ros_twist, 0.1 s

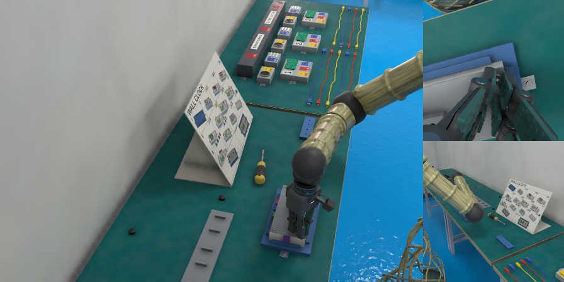R 500 88 63, 1 -2 -100, 57 82 -1, 7. Base. Camera 480 1161 1105, 20 -79 -58, -97 -25 0

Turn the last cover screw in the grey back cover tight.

twist: {linear: {x: -0.032, y: -0.022, z: 0.001}, angular: {x: 0.05, y: 0.02, z: -2.08}}
gripper: {position: 0.000}
cmd_vel: {linear: {x: 0.000, y: 0.000}, angular: {z: 0.00}}
